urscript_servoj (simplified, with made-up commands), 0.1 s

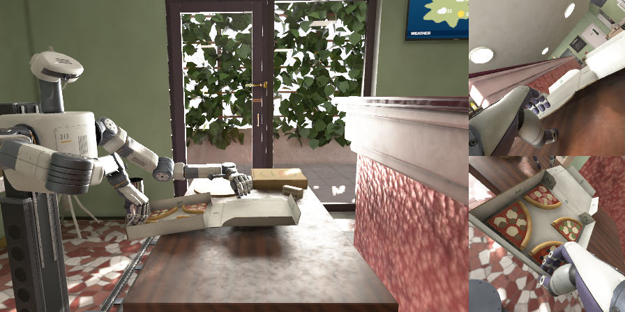R joints 83 17 -103 130 50 -87 98, 342 23 844, -18 -7 -98, 93 31 -19, 6, tips 16 35 124, 23 55 125, 4 55 125, -13 53 122, -28 52 109. L joints 34 40 -9 54 118 -71 -91, 653 365 856, 46 -53 -71, -36 62 -70, 44, tips 15 -17 124, 21 -76 125, 4 -76 125, -12 -77 121, -27 -79 109. Torso joints 643. Base. Camera 1012 -927 1282, -28 94 -18, 96 29 -1
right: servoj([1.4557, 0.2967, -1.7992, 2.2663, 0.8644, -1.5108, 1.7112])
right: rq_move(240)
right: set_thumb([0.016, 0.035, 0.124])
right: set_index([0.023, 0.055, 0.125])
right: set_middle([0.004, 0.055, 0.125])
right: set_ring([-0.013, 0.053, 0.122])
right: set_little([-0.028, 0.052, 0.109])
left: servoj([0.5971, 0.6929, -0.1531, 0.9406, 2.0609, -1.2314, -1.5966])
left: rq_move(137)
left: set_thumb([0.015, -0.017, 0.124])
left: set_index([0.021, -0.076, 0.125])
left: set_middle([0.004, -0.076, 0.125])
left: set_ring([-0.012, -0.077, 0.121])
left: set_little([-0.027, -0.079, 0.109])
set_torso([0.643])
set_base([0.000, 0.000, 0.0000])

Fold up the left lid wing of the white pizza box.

right: servoj([1.4533, 0.2971, -1.8002, 2.2626, 0.8698, -1.5086, 1.7086])
right: rq_move(255)
right: set_thumb([0.018, 0.062, 0.112])
right: set_index([0.020, 0.040, 0.118])
right: set_middle([0.005, 0.048, 0.121])
right: set_ring([-0.012, 0.049, 0.120])
left: servoj([0.5933, 0.6725, -0.1628, 0.9739, 2.0443, -1.2048, -1.5774])
left: set_thumb([0.015, -0.016, 0.124])
left: set_middle([0.004, -0.077, 0.125])
set_base([0.000, 0.000, -0.0002])
